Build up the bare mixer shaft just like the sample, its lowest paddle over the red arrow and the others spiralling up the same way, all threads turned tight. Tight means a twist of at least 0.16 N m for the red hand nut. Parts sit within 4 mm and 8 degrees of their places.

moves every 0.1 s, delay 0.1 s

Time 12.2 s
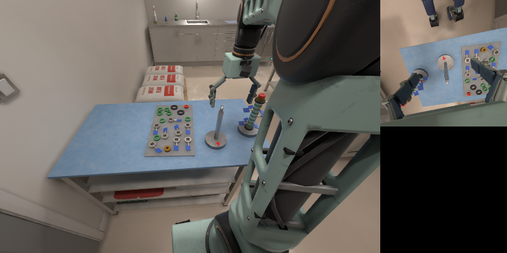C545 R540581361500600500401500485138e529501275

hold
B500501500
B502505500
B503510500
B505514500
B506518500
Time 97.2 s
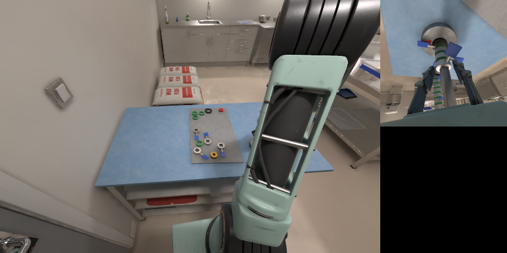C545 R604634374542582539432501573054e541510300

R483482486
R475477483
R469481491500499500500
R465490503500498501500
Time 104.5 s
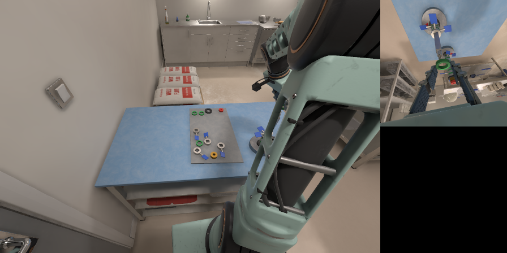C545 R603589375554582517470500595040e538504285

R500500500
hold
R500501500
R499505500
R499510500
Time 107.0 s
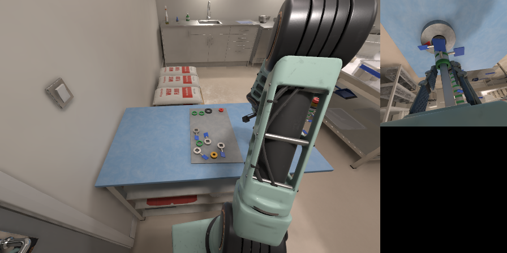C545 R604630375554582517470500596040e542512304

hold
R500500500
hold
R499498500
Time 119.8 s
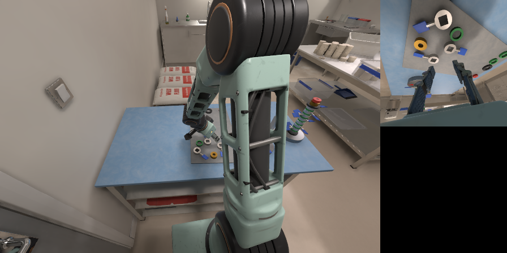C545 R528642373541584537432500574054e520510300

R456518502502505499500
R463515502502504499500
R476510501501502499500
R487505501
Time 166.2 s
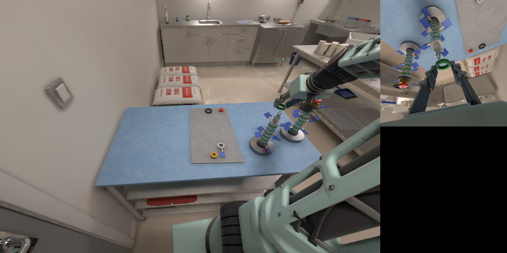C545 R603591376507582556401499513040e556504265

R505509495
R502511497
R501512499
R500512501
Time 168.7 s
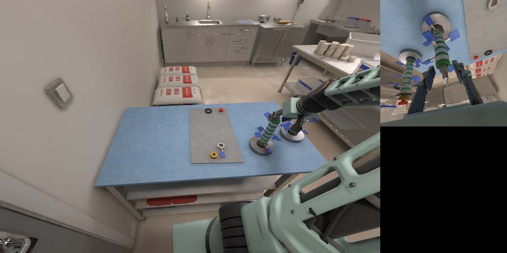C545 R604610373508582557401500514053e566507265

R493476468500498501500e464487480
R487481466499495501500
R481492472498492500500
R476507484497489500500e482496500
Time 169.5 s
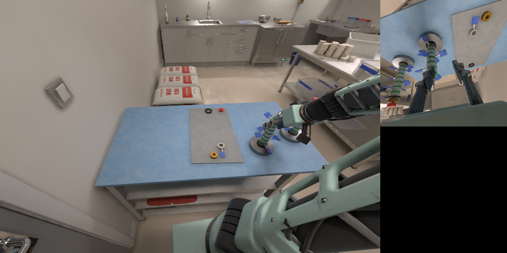C545 R591607357497584554400500496053e553503257

R463537511496484500500
R463536510496484499500
R464536510497485499500
R464536511497485498500
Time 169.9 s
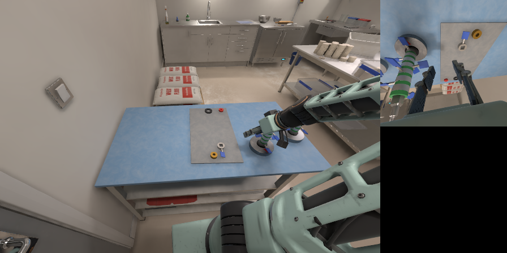C545 R573625362483587546405499468053e567508265

R463537511497484498500
R464534510497485498500
R468531509498487498500
R475524507498489499500
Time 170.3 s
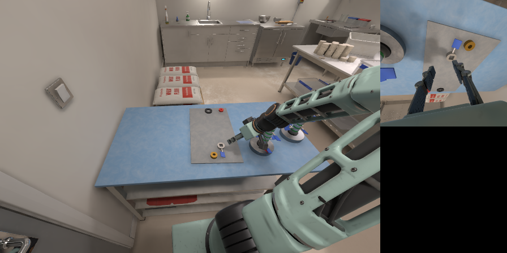C545 R557641367476590537415499447053e576515280

R485515504499493499500
R493506502500497499500
hold
hold
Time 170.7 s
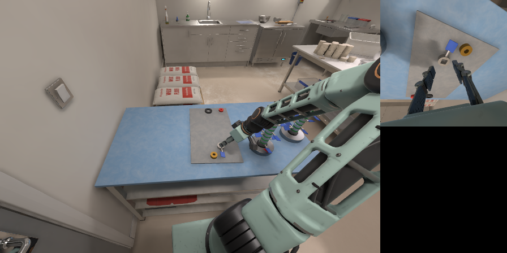C545 R550649369473591533422500437053e577519289

hold
R499505501
R497510503
R495516506
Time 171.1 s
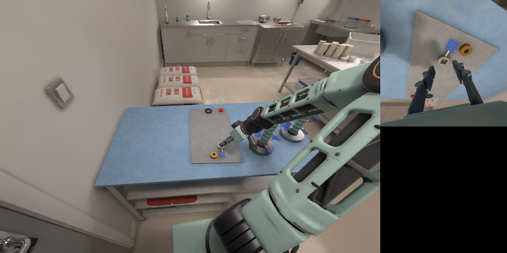C545 R550650369473591533422500437053e577519290

R494519507
R495518506
R496514505
R497510503
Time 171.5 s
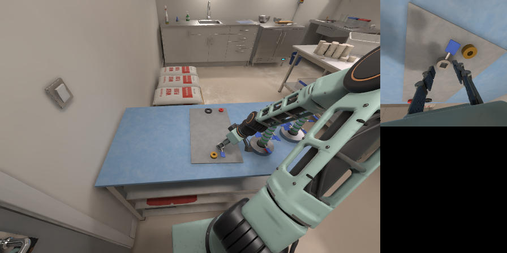C545 R547657372473591533422499437053e578524297

R497507503500500500482
R500504502
hold
hold
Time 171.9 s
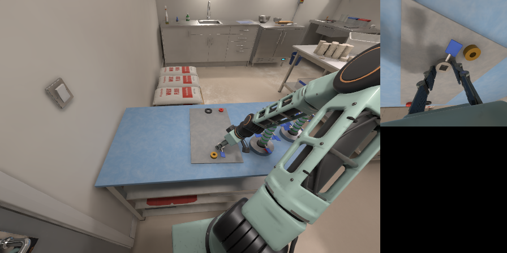C545 R546660373473591533422499437042e579526301

R500498500
R500492500
R500483500500501500490
R504469500500504500500
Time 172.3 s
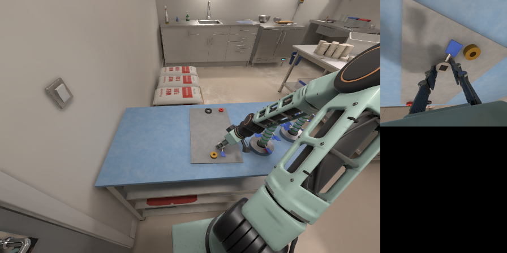C545 R546659373473591533422499437041e578525300

R509456501500509500500
R516451501499517500500
R522451502499524500500
R526451504500527500500
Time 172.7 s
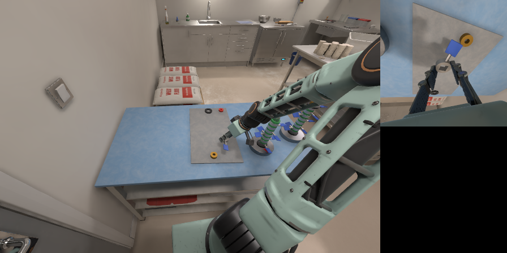C545 R550642373479591536414500450041e569514289

R528454504500527500500
R532457504500528500500
R536457505500529500500
R538461505500528500500
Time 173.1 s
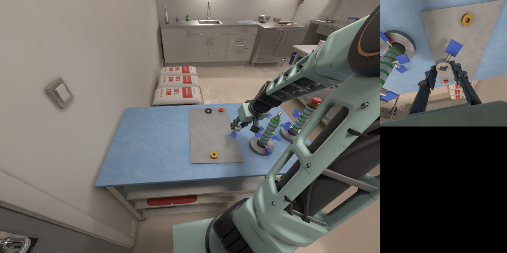C545 R563621375495591541401499490041e550504278

R540464506500527499500
R543465507500528499500
R543465506500528500500
R542468506500527500500
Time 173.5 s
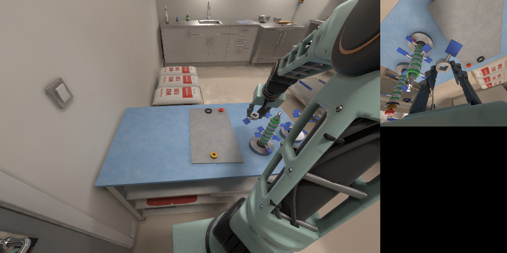C545 R580605377513591539405500532041e544502276

R539469505500526499500
R529477504500519499500
R518486503501511499500
R509493502501506499500
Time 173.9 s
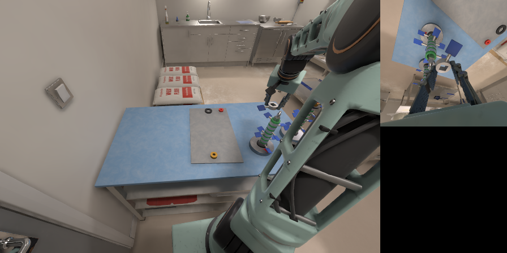C545 R596592380526591532423500563041e546503280

R502498500500502500500
hold
R500500500
hold
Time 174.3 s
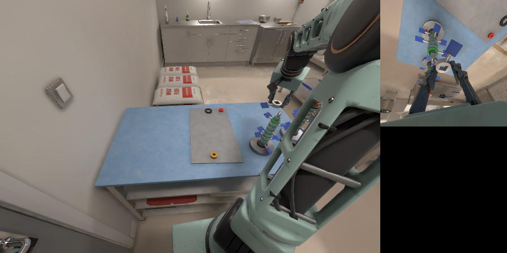C545 R599590380528591531426500567041e546504280

hold
R499500500
hold
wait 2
R504501495
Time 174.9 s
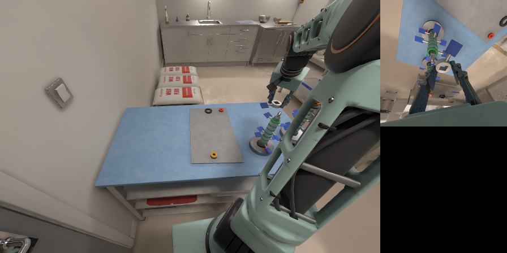C545 R598590380528591531426500567041e546504280

R509503491
R513504488501499500500
R513506488
R509508492
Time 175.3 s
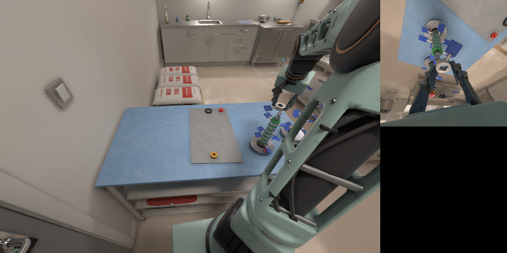C545 R602592376528591532426500567041e546503279

R503510496
R500511499
R500511500
R500512500
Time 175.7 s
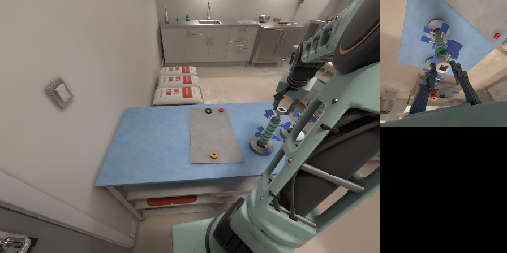C545 R604596375528591532425500567041e547504279

R500512500
R500512500
R500512500
R499512499
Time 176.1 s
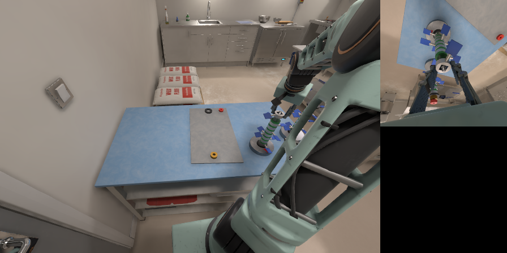C545 R604602375528591532425500567041e548504280

R499511500e505501501
R499511500e506502501
R500510500
R499505500
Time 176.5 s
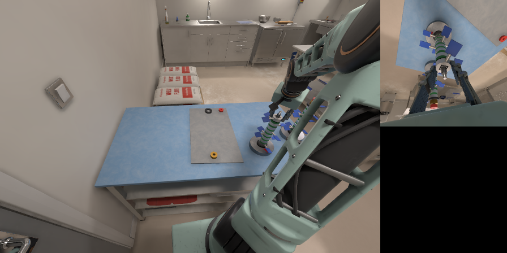C545 R604607375528591532426500567041e550505282

hold
hold
R499500500500500500513
hold
R500500500
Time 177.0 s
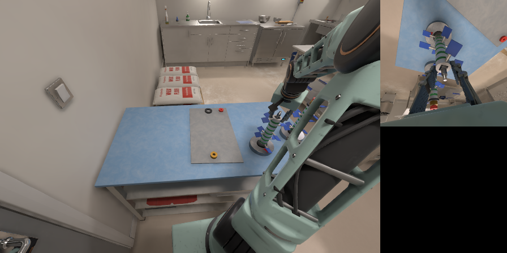C545 R604608375528591532425500567041e550505282

hold
R499497498
R497490496
R493479493
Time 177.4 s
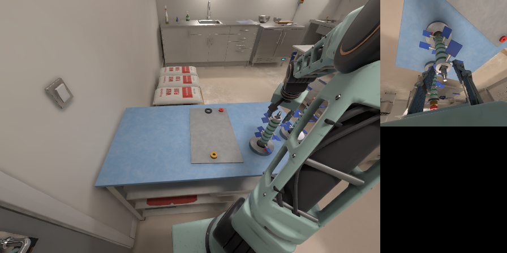C545 R604608374528591532425500567054e550505281

R489469492
R482469498500499499514
R476479512501497499500
R471490527501496499500
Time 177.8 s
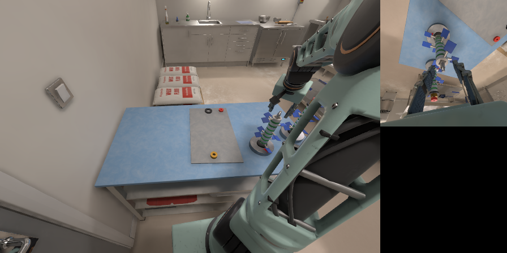C545 R599596372529590532425500566057e544502276

R468498537501495499500
R466505541501494499500
R465510542502494499500
R466517540502494499500
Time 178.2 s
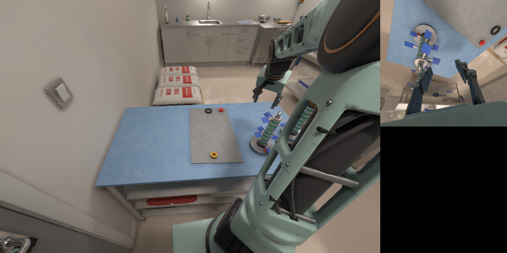C545 R585594386527589536420500560068e544504281

R468524538502494499500
R470529537503493499500
R472532534503494499500e505513530
R471533533503494499500
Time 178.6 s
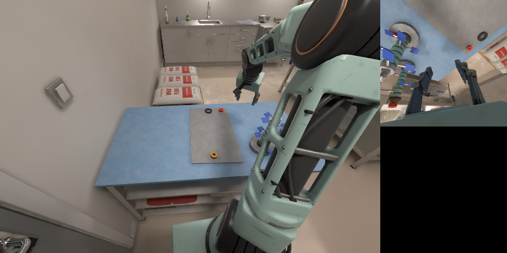C545 R573602401526588539416501554068e546508295

R472534533503494499500
R472534533503494499500
R472535534503494499500
R473534533503494499500
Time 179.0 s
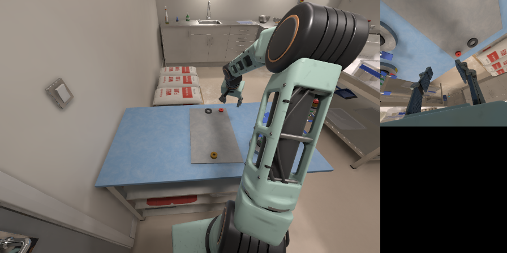C545 R560617416524586545411500547068e546517310

R473534533503494499500
R473533533503494499500
R473534533503494499500
R474533533503494499500e490533529
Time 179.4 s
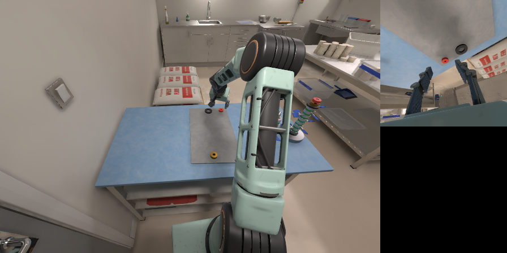C545 R546634433521584550407500538068e540528324

R474533532503494499500
R479527526502495500500
R486518518502497500500
R494509510502498500500
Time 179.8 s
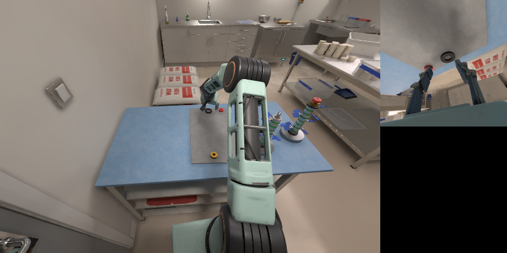C545 R535648446517583553405501530068e536543336

R498503504
hold
hold
hold
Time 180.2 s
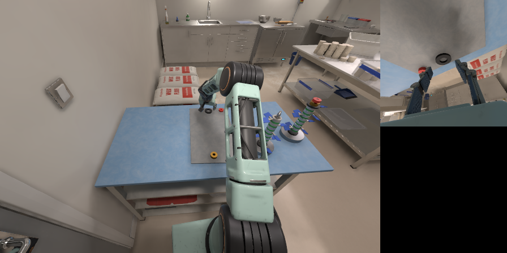C545 R533650449516582555404500528068e535545338

hold
hold
R501500500
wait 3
R501504502
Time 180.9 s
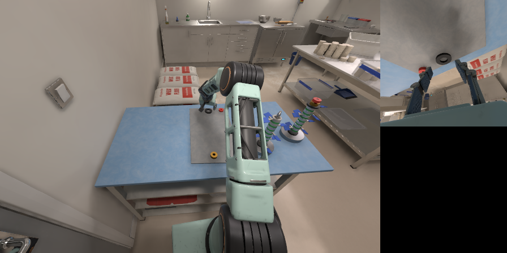C545 R533650449516582555404500528068e535545338

R502509506
R502514510
R502517512
R502515510
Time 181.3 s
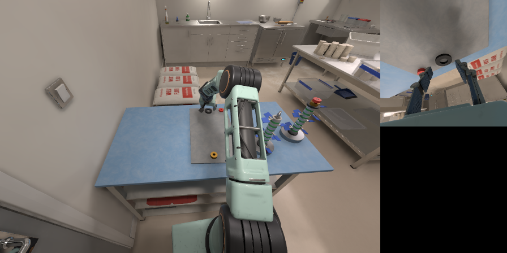C545 R534653451516582555404500528068e535549340

R502512508
R502509506
R502507505
hold
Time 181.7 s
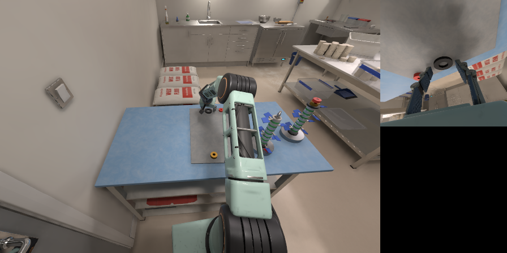C545 R535659455516582555404500528068e535556343

hold
R500499500500501500480
hold
R500500501500500500500
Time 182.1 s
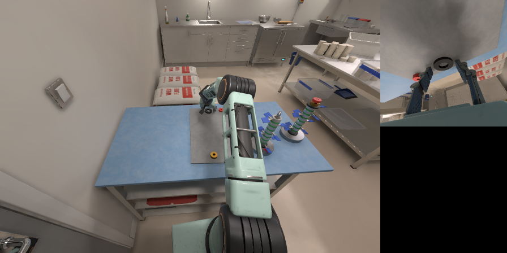C545 R535660456517582555404500529066e535557344

hold
R500499500
R500493500
R500484499500500500496
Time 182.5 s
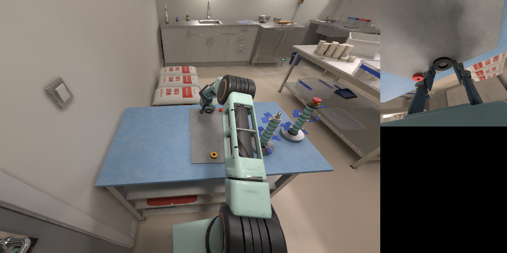C545 R535660456517582555404500529051e535557343

R503470495500501500500
R508460490500503500500
R516457482499506500500
R521461474499508500500e508464478
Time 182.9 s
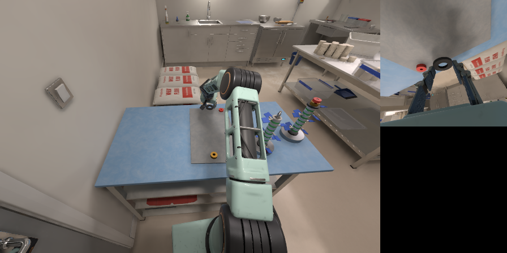C545 R537648454518582555405500531051e537548339

R524463471499508500500
R525463470499509500500
R525464469499510500500
R526467469499509500500
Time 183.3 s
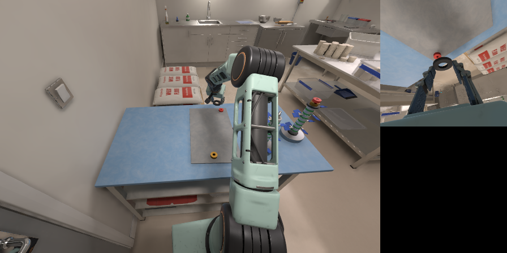C545 R547631442524582552409500542051e539532328

R528468467499509500500
R530471465499510500500
R530474465500510500500
R530476464499509500500
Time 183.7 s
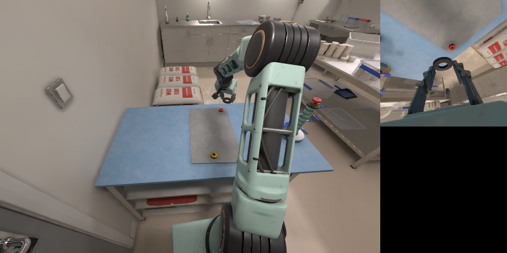C545 R559617427531582548416500554051e541520315

R531478463499509500500
R533479462499510500500
R533479462499510500500
R532480463499509500500
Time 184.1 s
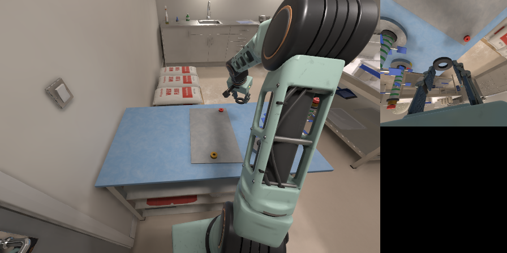C545 R572607411537582544424499565051e541511302

R532480462499509499500
R532480462500509499500
R532479462500509500500
R532479463499509500500
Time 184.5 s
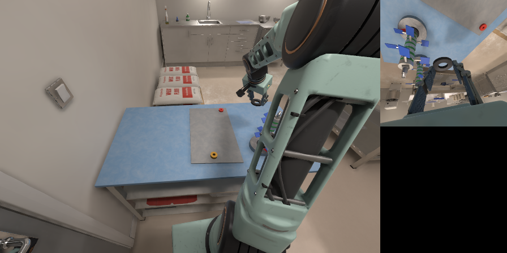C545 R586598394543582538434500575051e540505289

R531481465499509500500
R528483467499509500500
R521486475500507500500
R513491484500504500500
